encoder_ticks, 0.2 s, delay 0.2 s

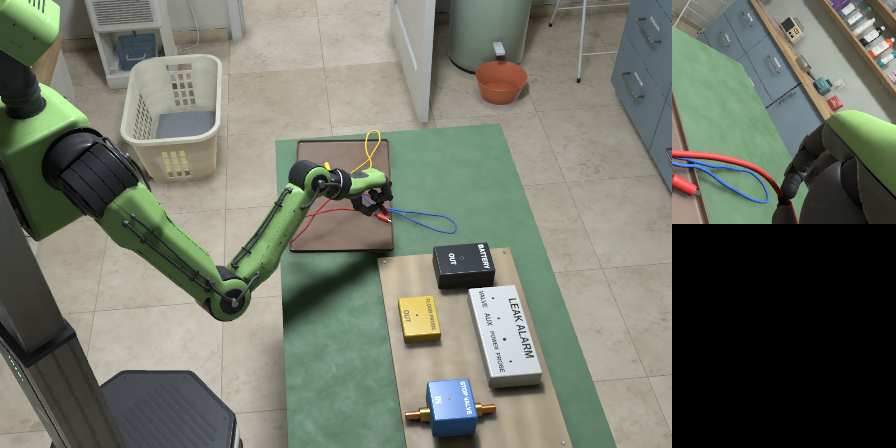R joints 16 21 106 -70 4, 595 -329 114, 26 -32 -91, 96 -5 29, 1, tips 18 36 106, 20 59 108, 6 45 62, -10 44 56. Torso joints 757. Base. Camera -297 -1179 1336, 46 52 -72, 72 -69 -3
2232,2289,3254,1257,2091,1,18,36,106,20,59,108,6,45,62,-10,44,56,757,0,0,2048

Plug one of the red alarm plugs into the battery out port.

2240,2339,3234,1264,2310,0,19,46,101,21,50,103,6,45,62,-10,44,56,757,0,0,2048
